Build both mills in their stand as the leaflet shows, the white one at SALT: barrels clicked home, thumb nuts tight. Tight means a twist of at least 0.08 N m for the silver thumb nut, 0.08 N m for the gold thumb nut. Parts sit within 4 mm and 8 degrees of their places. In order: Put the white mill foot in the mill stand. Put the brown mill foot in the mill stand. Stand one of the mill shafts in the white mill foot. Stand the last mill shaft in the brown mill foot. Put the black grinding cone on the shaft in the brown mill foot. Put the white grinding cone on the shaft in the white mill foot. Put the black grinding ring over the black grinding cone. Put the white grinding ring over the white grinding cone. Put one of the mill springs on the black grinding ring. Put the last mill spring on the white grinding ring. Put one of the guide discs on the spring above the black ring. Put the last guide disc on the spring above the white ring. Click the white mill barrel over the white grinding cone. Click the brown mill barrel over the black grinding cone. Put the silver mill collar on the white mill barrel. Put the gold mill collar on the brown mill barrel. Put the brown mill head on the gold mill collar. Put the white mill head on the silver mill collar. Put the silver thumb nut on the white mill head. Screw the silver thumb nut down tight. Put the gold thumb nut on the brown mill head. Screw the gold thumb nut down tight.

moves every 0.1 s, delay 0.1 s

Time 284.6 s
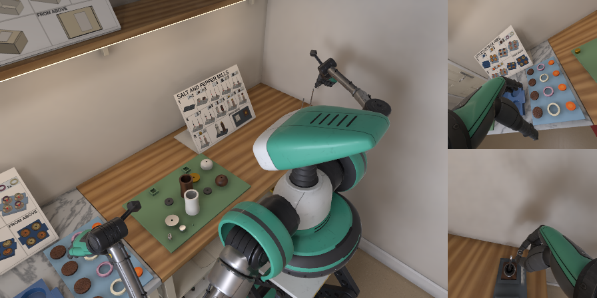C541 R614704612473589536581500559002t515535625i516560626m507543569r490541561l479540556e635672500 L412696368499600500588501453096t515512623i521394624m504394625r487393622l472396602e469713316

R493502508
R492503510
R493503509
R495504505
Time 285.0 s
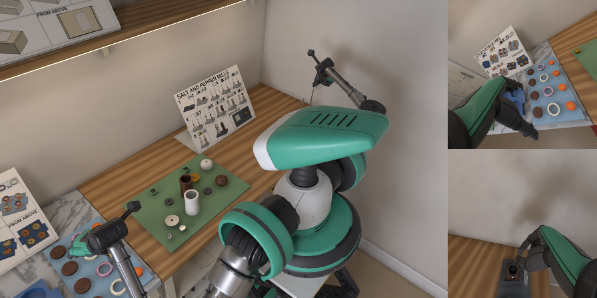C541 R611704615473589536581500559002t515535625i516560626m507543569r490541561l479540556e632675502 L412696368499600500588501453096t515512623i521394624m504394625r487393622l472396602e469713316

R498505501
R501506499
R501507499
R500511500
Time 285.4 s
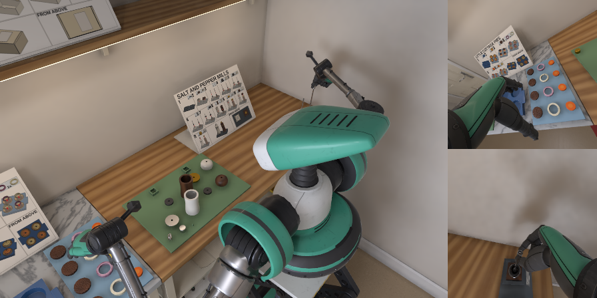C541 R611707616473589536581500559002t515535625i516560626m507543569r490541561l479540556e631676503 L412696368499600500588501453096t515512623i521394624m504394625r487393622l472396602e469713316

R500517500
R500525500
R500532500
R500536500
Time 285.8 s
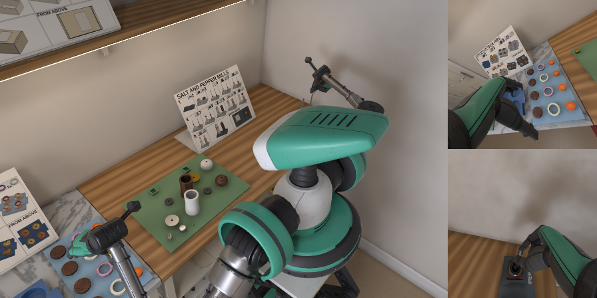C541 R610715616473589536581500559002t515535625i516560626m507543569r490541561l479540556e632676503 L412696368499600500588501453096t515512623i521394624m504394625r487393622l472396602e469713316

R501537500
R501537499
R500534499
R500524500
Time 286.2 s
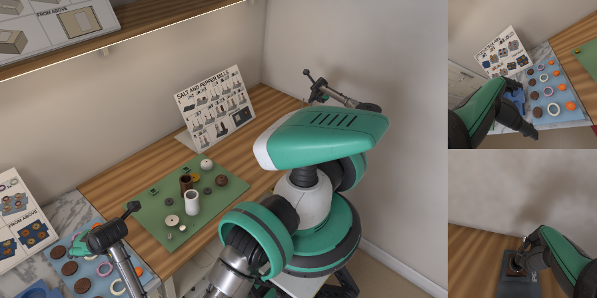C541 R611731616473589536581500559002t515535625i516560626m507543569r490541561l479540556e631678503 L412696368499600500588501453096t515512623i521394624m504394625r487393622l472396602e469713316

R500513500
R500508500
R500506499500500499500
R501504500
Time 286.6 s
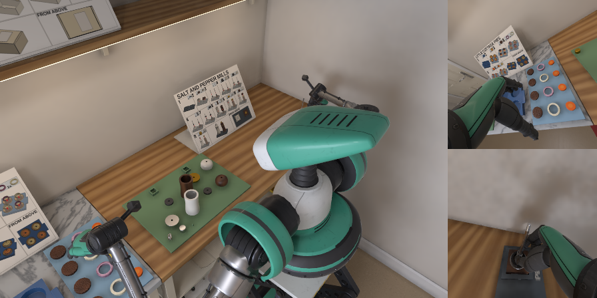C541 R610737616473589536581500559002t515535625i516560626m507543569r490541561l479540556e630680504 L412696368499600500588501453096t515512623i521394624m504394625r487393622l472396602e469713316

hold
R500501500
hold
hold
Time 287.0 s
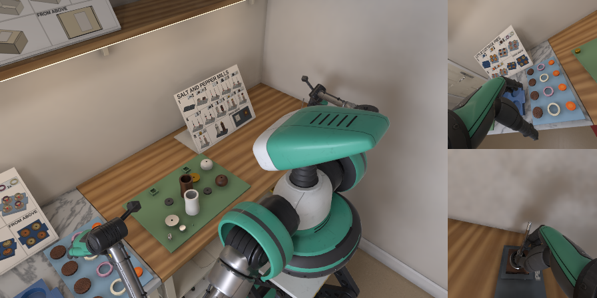C541 R610738616474589536581500559002t516535625i516559625m507543569r490541561l479540556e630680504 L412696368499600500588501453096t515512623i521394624m504394625r487393622l472396602e469713316

hold
Rt500502499i500498499
Rt499500500i500499500
Rt500499500i500501500
Rt500498500i500502500
Rt500498500i499503500
Rt500497500i499504500
Rt500492500i499508500m500500502r500500502l500500501
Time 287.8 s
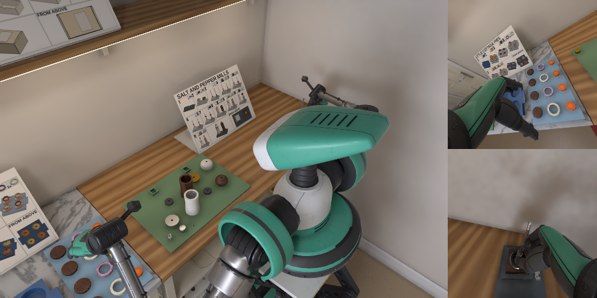C541 R611738616474590536581500559005t515532625i516561625m507543569r490541561l479540556e630680504 L412696368499600500588501453096t515512623i521394624m504394625r487393622l472396602e469713316

Rt500493500i500506500l500500502
Rt500496499m500500502r500499503l501499502
Rm500500502r500500502l500500502
Rm500500502r500500502l500500502
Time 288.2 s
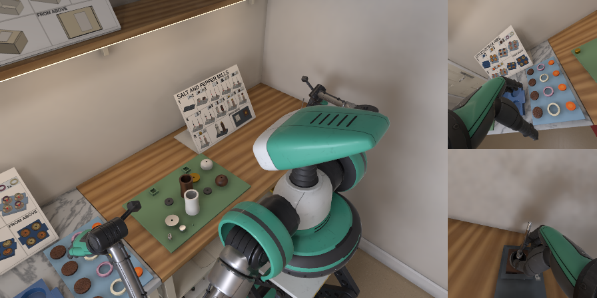C541 R611738616474590536581500559015t515525625i515568625m507543571r490541563l479539558e630680504 L412696368499600500588501453096t515512623i521394624m504394625r487393622l472396602e469713316

Rm500500502r500500502
R500493500m500500502
R500482500
R500468500
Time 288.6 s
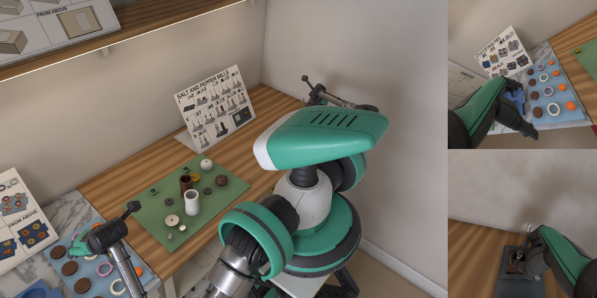C541 R610736616474590536581500559015t515525624i515568626m507543574r490540566l478539559e630680504 L412696368499600500588501453096t515512623i521394624m504394625r487393622l472396602e469713316

R500455500
R498447499500499500500
R494444497
R486448493500497500500
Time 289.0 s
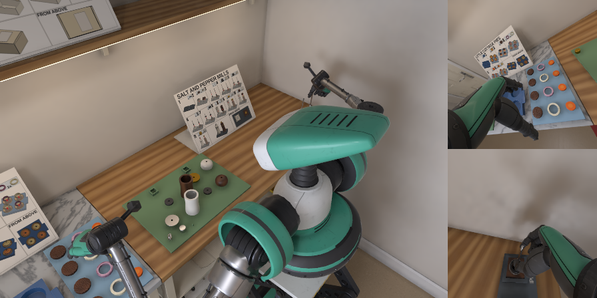C541 R610717616474590536580500560015t515525624i515568626m507543574r490540566l478539559e632677503 L412696368499600500588501453096t515512623i521394624m504394625r487393622l472396602e469713316

R475455488500495500500
R464466483499493500500
R456478480499492501500
R451490478500490501500
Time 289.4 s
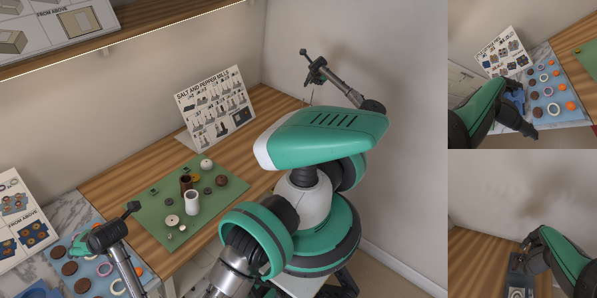C541 R598700610471590534575500566015t515525624i515568626m507543574r490540566l478539559e632674502 L412696368499600500588501453096t515512623i521394624m504394625r487393622l472396602e469713316

R450499476500490500500
R450503476500490500500
R450503476499490500500
R450503476499490501500
